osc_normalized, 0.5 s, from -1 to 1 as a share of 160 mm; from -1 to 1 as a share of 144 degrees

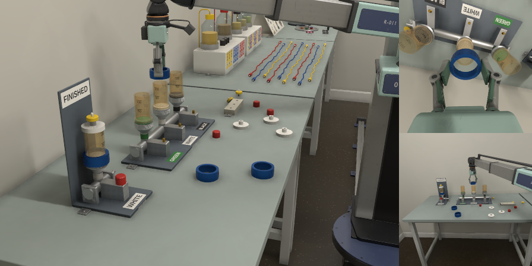R 512 -762 223, 0 0 -100, 96 28 0, 59. Base. Camera 1717 -230 560, -88 -30 -38, -32 95 0

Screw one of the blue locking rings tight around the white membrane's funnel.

[-0.004, 0.002, -0.038, 0.000, 0.000, 0.000, -0.13, 0.000, 0.000, 0.000]
